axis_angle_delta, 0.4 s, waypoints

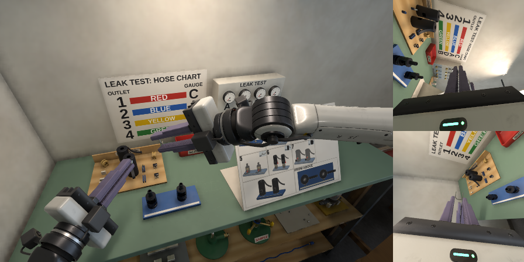R 519 -17 285, 53 71 -46, -27 -37 -89, 24. L 521 75 224, 87 -49 4, 15 34 93, 4. Base. Camera 156 -20 557, 80 -19 -56, -23 -97 0

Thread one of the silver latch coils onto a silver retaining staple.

right position: -4.0 2.3 1.5; rotation: -0.18 -0.90 0.39 11.6; gripper: 1.8
left position: 1.1 -2.3 6.3; rotation: -0.68 -0.71 -0.19 7.6; gripper: 0.6
base: 0.0 0.0 0.0
